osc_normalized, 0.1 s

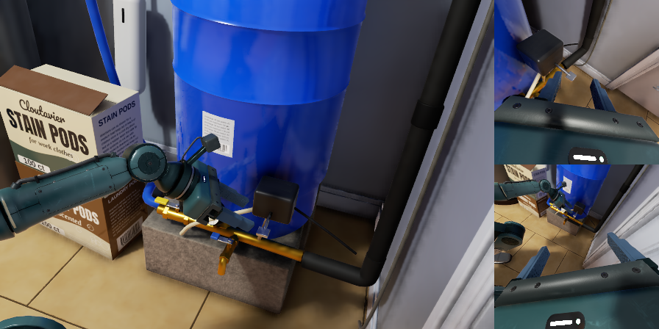R 463 -58 693, 13 86 -50, 90 11 41, 110. L 488 414 409, 82 4 -57, 5 -100 0, 55. Camera 402 -129 901, 13 81 -57, 99 -10 7

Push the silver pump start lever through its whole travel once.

[0.000, 0.000, 0.000, 0.000, 0.000, 0.000, -1.00, -0.070, -0.021, 0.053, 0.000, 0.000, 0.000, -0.73]
